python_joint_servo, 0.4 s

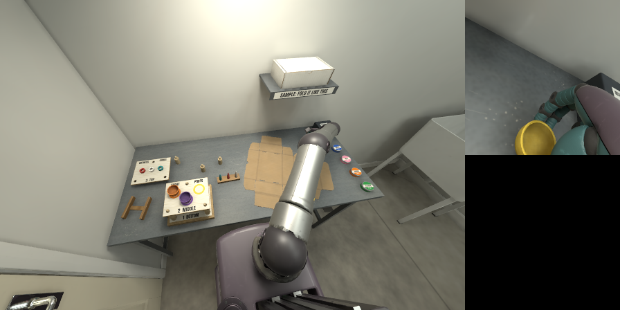R joints 37 81 -27 35 62 42 -57, 644 -490 39, 0 0 -100, 96 -28 0, 44, tips 15 16 125, 24 75 125, 7 75 126, -10 40 62, -21 40 56. Torso joints 726. Base. Camera 19 137 787, 62 -11 -78, -17 -98 0
arm.servo_j([0.654, 1.412, -0.466, 0.603, 1.074, 0.735, -0.993])
arm.gripper.move(0.044)
arm.move_thumb(0.015, 0.016, 0.125)
arm.move_index(0.024, 0.075, 0.125)
arm.move_middle(0.007, 0.075, 0.126)
arm.move_ring(-0.010, 0.040, 0.062)
arm.move_little(-0.021, 0.040, 0.056)
torso.move(0.726)
base.move(0.000, 0.000, 0.000)

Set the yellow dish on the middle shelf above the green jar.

arm.servo_j([0.562, 1.084, -0.390, 1.070, 1.133, 0.732, -1.317])
arm.gripper.move(0.029)
arm.move_thumb(0.016, 0.028, 0.123)
arm.move_index(0.023, 0.069, 0.124)
arm.move_middle(0.006, 0.067, 0.124)
arm.move_ring(-0.010, 0.041, 0.057)
arm.move_little(-0.021, 0.041, 0.053)
